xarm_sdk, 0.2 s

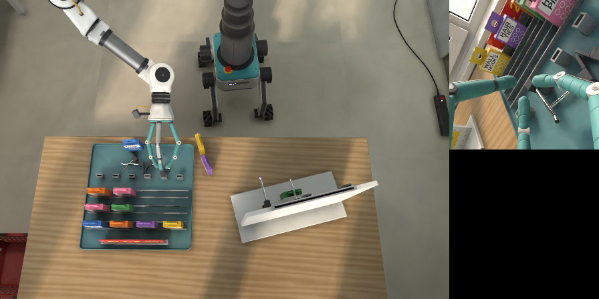R 699 -340 68, 90 -10 -42, -42 5 -91, 23, tips 0 -17 199, 16 9 200, -15 9 200. Base. Camera 997 -165 1139, -30 3 -95, 10 99 0
arm.set_servo_cartesian([699.4, -340.0, 67.8, -115.0, 0.0, -96.3])
arm.set_gripper_position(111)
arm.move_thumb(0.0, -17.5, 199.3)
arm.move_index(15.9, 9.3, 199.8)
arm.move_middle(-15.4, 8.7, 199.6)
base.move(0.0, 0.0, 0.0)

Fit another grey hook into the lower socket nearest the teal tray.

arm.set_servo_cartesian([705.4, -340.5, 59.2, -115.0, 0.0, -96.3])
arm.set_gripper_position(113)
arm.move_thumb(0.0, -18.2, 200.1)
arm.move_index(15.9, 9.2, 199.9)
arm.move_middle(-15.7, 8.8, 199.7)
base.move(0.1, -0.1, 0.0)
